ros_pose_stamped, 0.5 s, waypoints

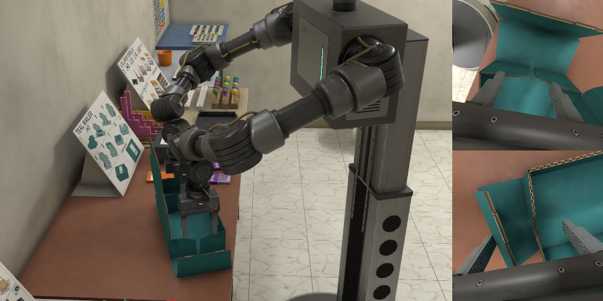R 491 -161 61, 0 13 -99, -3 99 13, 109. L 475 95 83, -1 1 -100, 100 3 -1, 73. Camera 679 1390 1006, -19 -87 -45, -98 22 -1
right_pose: {position: {x: 0.4910, y: -0.1615, z: 0.0612}, orientation: {x: -0.015, y: 0.998, z: 0.065, w: 0.002}}
right_gripper: {position: 0.1089}
left_pose: {position: {x: 0.4752, y: 0.0952, z: 0.0827}, orientation: {x: -0.698, y: -0.716, z: 0.000, w: 0.004}}
left_gripper: {position: 0.0734}

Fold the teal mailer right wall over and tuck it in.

right_pose: {position: {x: 0.4912, y: -0.1287, z: 0.0956}, orientation: {x: -0.013, y: 0.972, z: 0.235, w: -0.005}}
right_gripper: {position: 0.0943}
left_pose: {position: {x: 0.4724, y: 0.0964, z: 0.0696}, orientation: {x: -0.696, y: -0.718, z: 0.001, w: 0.001}}
left_gripper: {position: 0.0746}
